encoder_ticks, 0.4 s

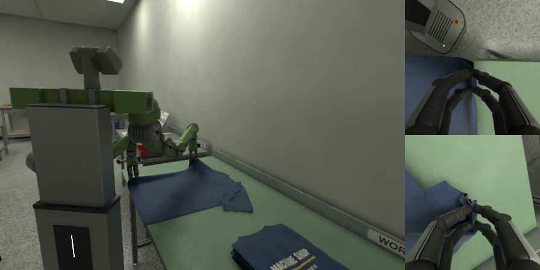R joints 13 52 4 55 141 120 122, 716 -342 902, 23 -3 -97, 97 7 23, 0, tips 18 -8 147, 18 7 147, -18 9 148, -18 -7 148. L joints -32 -31 82 64 118 150 4, 396 2 869, 3 -2 -100, 83 56 2, 0, tips 19 6 147, 18 -8 147, -18 -8 147, -18 8 147. Torso joints 655. Base. Camera -813 -521 1435, 97 7 -22, 8 -100 3
2199,2640,2093,2670,3649,3410,3439,0,18,-8,147,18,7,147,-18,9,148,-18,-7,148,1684,1700,2984,2777,3393,3751,2096,0,19,6,147,18,-8,147,-18,-8,147,-18,8,147,655,0,0,2048

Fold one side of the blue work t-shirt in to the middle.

2230,2590,2185,2723,3566,3575,3201,0,18,28,121,18,-41,106,-18,-43,105,-18,43,105,1656,1654,3031,2813,3365,3779,2099,0,18,-30,121,18,39,107,-18,39,107,-18,-41,106,656,0,0,2048
